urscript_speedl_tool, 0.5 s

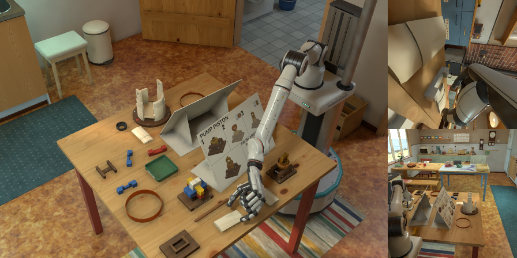R 183 1418 1035, -71 53 -47, 55 0 -83, 43, tips 21 22 176, 21 111 178, 9 62 105, -14 57 94, -30 55 85. Base. Camera 1464, 0 68 74, 100 0 0

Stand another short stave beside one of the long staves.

speedl(in_tool([-0.010, 0.006, 0.019, 0.01, 0.09, 0.00]), a=5)
rq_move(174)
set_thumb([0.000, 0.000, 0.000])
set_index([0.000, 0.000, 0.000])
set_middle([0.000, 0.000, 0.000])
set_ring([0.000, 0.000, 0.000])
set_little([0.000, 0.000, 0.000])
set_base([0.000, 0.000, 0.000])
